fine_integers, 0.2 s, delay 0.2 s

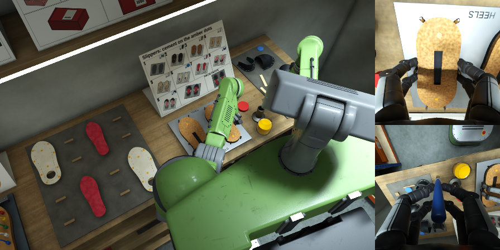R 471 -387 183, 0 0 -100, -1 100 0, 9, tips 18 -11 146, 18 14 146, -18 6 145, -18 -4 145. L 514 -130 29, 1 0 -100, -21 98 0, 73, tips 19 45 146, 18 -44 146, -18 -48 147, -18 49 147. Base. Camera -146 271 1192, 51 -18 -84, -33 -94 0
47128,-38665,18271,-161,31380,-25,896,1836,-1093,14625,1842,1403,14583,-1842,647,14542,-1842,-374,14543,51433,-13025,2898,-3256,31191,26,7345,1868,4538,14646,1842,-4407,14627,-1842,-4844,14656,-1842,4887,14655,0,0,0

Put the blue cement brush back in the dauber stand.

47119,-38644,18286,-161,31380,-36,0,1839,492,13830,1742,-996,13388,-1842,-1549,13347,-1842,1799,13249,51411,-13015,2880,-3259,31189,24,7555,1867,4644,14646,1842,-4513,14627,-1842,-4949,14657,-1842,4993,14657,-3,-20,-4
